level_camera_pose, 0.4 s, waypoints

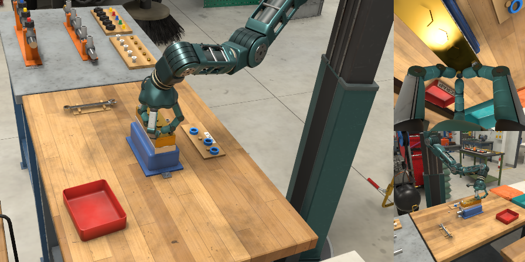R -43 686 1007, 2 100 -6, 74 -5 -67, 15, tips 0 -16 136, 14 8 136, -14 8 136. Base. Camera 807, 5 55 83, 100 -9 0
R489672502502600494574495433015t500500500i500500500m500500500 B500500500

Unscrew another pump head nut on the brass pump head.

R489672502497600495509496401016i501501501m501499500
